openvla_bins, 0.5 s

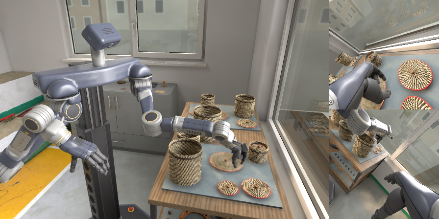R -262 206 781, 4 92 39, 100 -5 1, 96, tips 15 -12 123, 21 106 124, 4 106 125, -13 107 122, -28 104 102. L 350 254 1053, 5 91 41, -85 25 -46, 15, tips 15 -25 124, 15 -67 125, 7 -44 74, -10 -41 66, -21 -39 60. Base. Camera 752, -1 -92 -39

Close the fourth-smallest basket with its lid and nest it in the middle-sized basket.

128 128 128 128 128 128 255 128 128 128 128 128 128 128 128 128 128 128 128 128 128 128 85 166 94 128 111 121 39 128 128 128 128 128 128 128 128 128 128 128 128 128 128 128 128 128 128
